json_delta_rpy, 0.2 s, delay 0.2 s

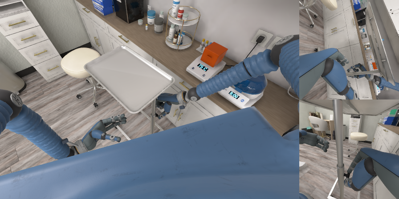R 512 -199 609, -21 40 -89, 86 51 2, 12, tips 26 48 198, 29 98 199, 11 72 101, -18 69 90. L 437 65 710, -20 -97 12, -90 23 38, 154, tips 26 17 196, 37 -167 199, 7 -168 200, -22 -169 194. Head -16 56. Camera 89 -21 1469, 54 -15 -83, -27 -96 0

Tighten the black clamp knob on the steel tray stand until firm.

{"right": {"position": {"x": -1.9, "y": -0.9, "z": 0.1}, "rotation": {"roll": 4.5, "pitch": -7.3, "yaw": -0.3}, "grip": 0.14, "thumb": {"thumb_x": 0.0, "thumb_y": -1.9, "thumb_z": 0.0}, "index": {"index_x": -0.3, "index_y": 3.4, "index_z": -0.1}, "middle": {"middle_x": 0.0, "middle_y": -0.2, "middle_z": 4.4}, "ring": {"ring_x": 0.0, "ring_y": -1.0, "ring_z": 6.0}}, "left": {"position": {"x": 0.0, "y": 0.1, "z": 0.0}}}
